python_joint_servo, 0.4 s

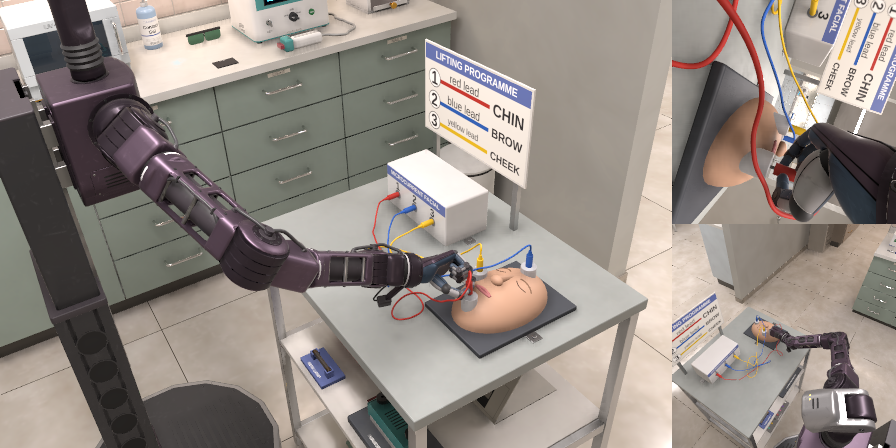R joints 34 67 -66 80 -37 -33 53, 548 -499 86, 49 -77 -40, 86 49 10, 2, tips 12 27 90, 15 46 93, 6 38 53, -8 36 47, -18 35 43. Torso joints 734. Base. Camera -95 -1254 938, 36 74 -57, 87 -48 -8
arm.servo_j([0.595, 1.173, -1.148, 1.397, -0.638, -0.580, 0.928])
arm.gripper.move(0.002)
arm.move_thumb(0.012, 0.027, 0.090)
arm.move_index(0.015, 0.046, 0.093)
arm.move_middle(0.006, 0.038, 0.053)
arm.move_ring(-0.008, 0.036, 0.047)
arm.move_little(-0.018, 0.035, 0.043)
torso.move(0.734)
base.move(0.000, 0.000, 0.000)

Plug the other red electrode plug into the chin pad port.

arm.servo_j([0.550, 1.142, -1.117, 1.347, -0.747, -0.578, 1.042])
arm.gripper.move(0.000)
arm.move_thumb(0.017, 0.046, 0.080)
arm.move_index(0.021, 0.027, 0.079)
